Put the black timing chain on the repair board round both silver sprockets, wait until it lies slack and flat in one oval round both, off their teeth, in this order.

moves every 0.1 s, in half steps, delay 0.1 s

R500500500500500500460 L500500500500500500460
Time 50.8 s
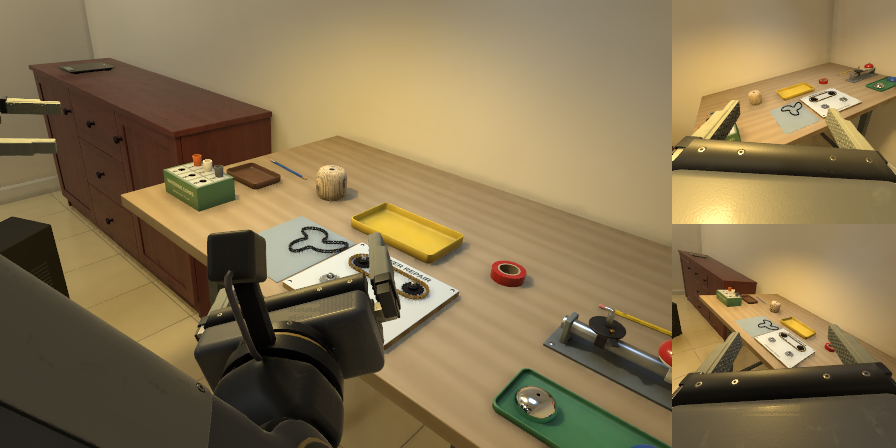C528 R496556340505507600594466498110e447491267 L395559437592509537535521409110e358489374

R501502509498500501460 L507502503501502502460
R500508523497500502460 L517508506500504504460
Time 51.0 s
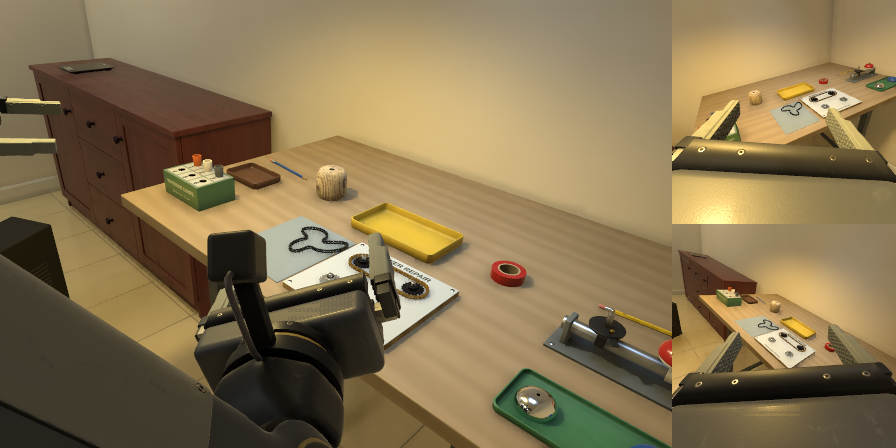C528 R496557341505508600594466498110e447491267 L396559438593510536533522408100e358489375

R501518544490500503500 L536518513499510510460
R502528566486500504500 L554526521499514514460
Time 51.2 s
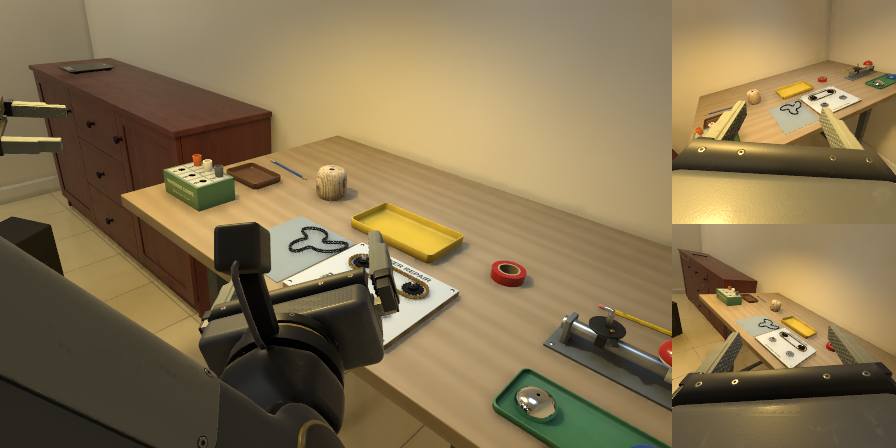C528 R496559347504512599594467500093e449491267 L401562439594514532529522407072e357489376

R502534585482502506460 L569532526500518519460
R503538594481502507460 L575536528500520519460
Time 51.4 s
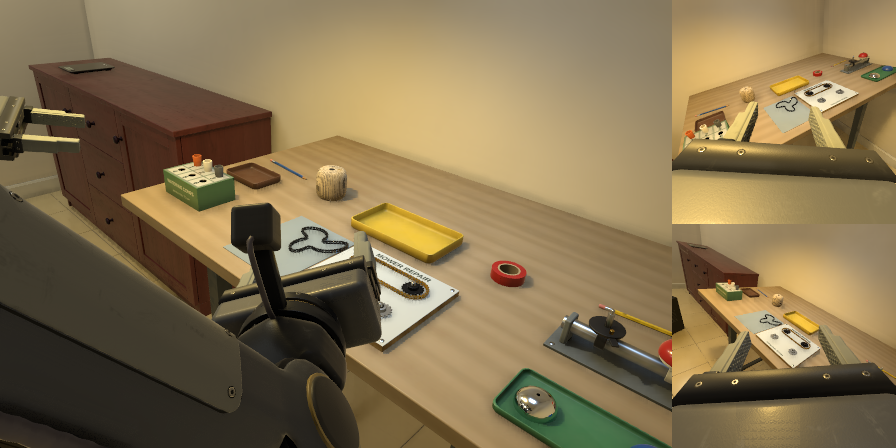C528 R496562354504517599595469501072e453492268 L406564442594519527523524406050e357490380

R502540597481502507460 L576538529500520519460
R503540598480502505460 L578538530501520521464
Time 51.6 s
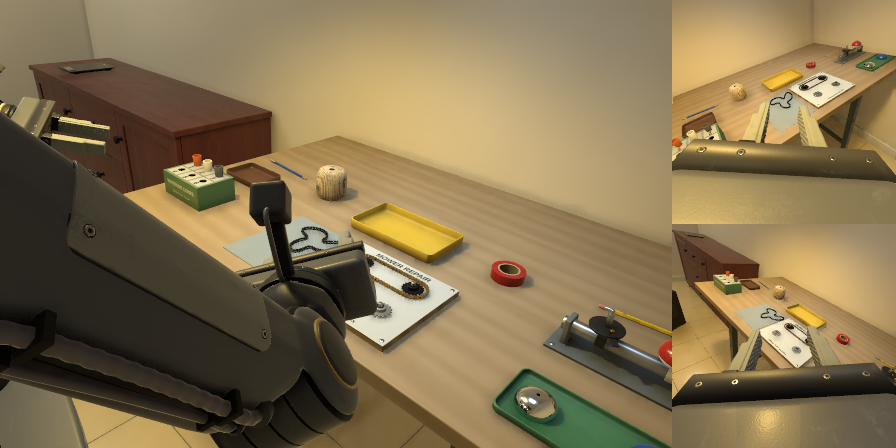C528 R497567367504525597596472503036e460493270 L416569446594527518512525404014e358491387

R502540597478502506460 L578538530501520521500
R503542598478502506471 L577538528502522522500
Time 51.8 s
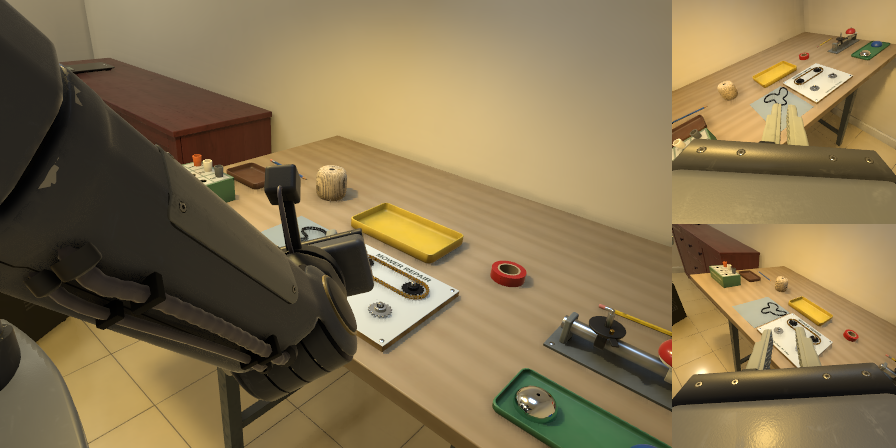C528 R497571377504533594596474505007e468495273 L425574449593534511502525403000e360492393

R502542597481502507500 L576538529499520522500
R502540597481500507500 L577538528501520521500
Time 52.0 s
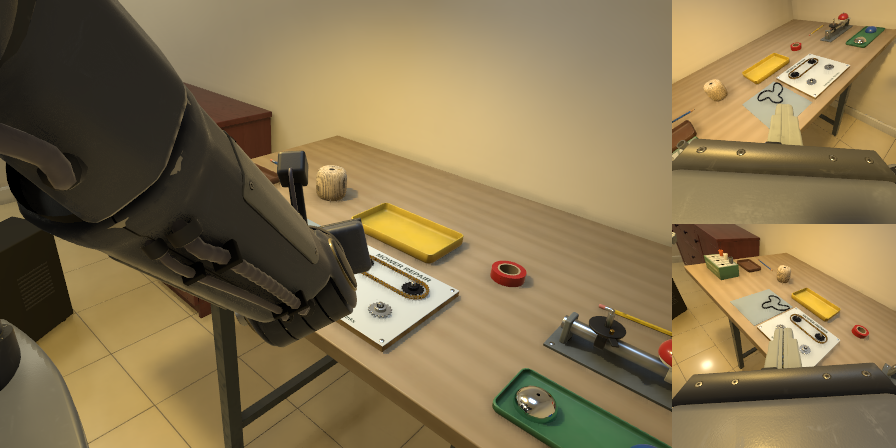C528 R497575385504538592597476506000e475497280 L431577451592540505495525403000e363493400

R502542597478500506500 L577540528501520521500
R503542598478502506500 L577540528501520521500
